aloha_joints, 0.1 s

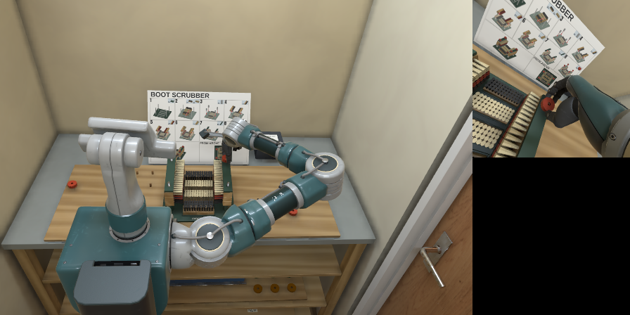R joints 113 63 -115 110 68 -58 56, 570 -242 158, 1 0 -100, 100 -1 1, 20, tips 10 30 123, 25 65 125, 5 64 124, -10 43 56, -22 42 51. Torso joints 684. Base. Camera -424 -153 996, 76 -9 -64, -6 -100 7
[1.974, 1.099, -2.010, 1.921, 1.183, -1.010, 0.971, 0.20, 0.010, 0.030, 0.123, 0.025, 0.065, 0.125, 0.005, 0.064, 0.124, -0.010, 0.043, 0.056, -0.022, 0.042, 0.051, 0.684, 0.000, 0.000, 0.000]

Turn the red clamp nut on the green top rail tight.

[1.973, 1.040, -2.008, 1.935, 1.115, -1.153, 1.245, 0.05, 0.030, 0.061, 0.109, 0.020, 0.045, 0.118, 0.005, 0.052, 0.119, -0.010, 0.044, 0.055, -0.021, 0.041, 0.051, 0.684, 0.000, 0.000, 0.001]
